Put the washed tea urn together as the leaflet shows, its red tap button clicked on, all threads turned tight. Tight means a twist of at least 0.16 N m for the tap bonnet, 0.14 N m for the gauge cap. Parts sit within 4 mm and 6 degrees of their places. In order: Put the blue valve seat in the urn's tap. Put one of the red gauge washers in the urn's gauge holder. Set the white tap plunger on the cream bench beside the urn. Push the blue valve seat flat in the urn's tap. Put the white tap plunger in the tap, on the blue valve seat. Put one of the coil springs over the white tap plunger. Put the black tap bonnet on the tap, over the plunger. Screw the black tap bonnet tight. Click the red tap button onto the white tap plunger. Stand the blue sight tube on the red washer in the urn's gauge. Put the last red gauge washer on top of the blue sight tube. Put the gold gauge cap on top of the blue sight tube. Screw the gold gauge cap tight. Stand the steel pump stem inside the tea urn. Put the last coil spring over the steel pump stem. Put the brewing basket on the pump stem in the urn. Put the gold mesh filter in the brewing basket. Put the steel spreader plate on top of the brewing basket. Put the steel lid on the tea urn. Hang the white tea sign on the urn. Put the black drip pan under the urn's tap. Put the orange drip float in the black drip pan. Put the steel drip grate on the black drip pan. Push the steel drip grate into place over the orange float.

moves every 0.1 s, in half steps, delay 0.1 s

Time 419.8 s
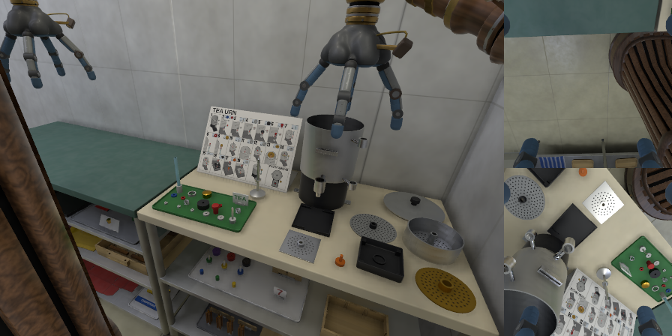C528 R554539389500600500408500539196t500390679i609500679m500609679r391500679e580504295 L349530451500600501594499533195t500610679i610500679m500390679r390500679e272417395

hold
hold
R500502496500502500500
R501510494503508499500
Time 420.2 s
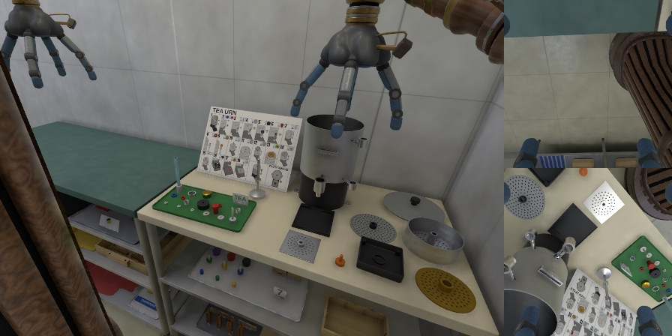C528 R554540389500600499408500540196t500390679i609500679m500609679r391500679e580504295 L349530451500600501594500533195t500610679i610500679m500390679r390500679e272417395

R501522494503518499500
R499532491503526499500
R501540492505534498500e463544480
R499548493507540499500e452554475
